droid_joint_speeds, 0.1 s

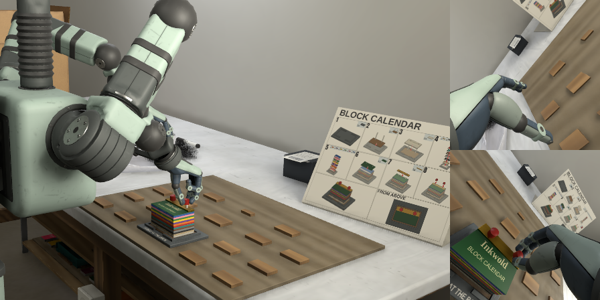R joints 140 -8 53 136 55 19 46, 390 -32 100, 7 0 -100, 100 -1 7, 8, tips 12 28 105, 20 49 105, 5 49 106, -8 35 49. L joints 149 47 37 127 51 9 -20, 474 238 169, 1 0 -100, -100 1 -1, 81, tips 13 11 103, 20 -85 105, 5 -90 106, -8 -34 55. Torso joints 657. Base. Camera -388 -1130 566, 61 75 -25, 78 -62 4

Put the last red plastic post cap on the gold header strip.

[-0.06, 0.03, -0.08, -0.01, -0.03, 0.09, -0.05, 1.00, 0.000, 0.000, 0.000, 0.000, 0.000, 0.000, 0.000, 0.000, 0.000, 0.000, 0.000, 0.000, -0.01, -0.02, 0.01, -0.01, 0.00, 0.00, 0.01, 0.00, 0.000, 0.000, 0.000, 0.000, 0.000, 0.000, 0.000, 0.000, 0.000, 0.000, 0.000, 0.000, 0.000, 0.000, 0.000, 0.00]
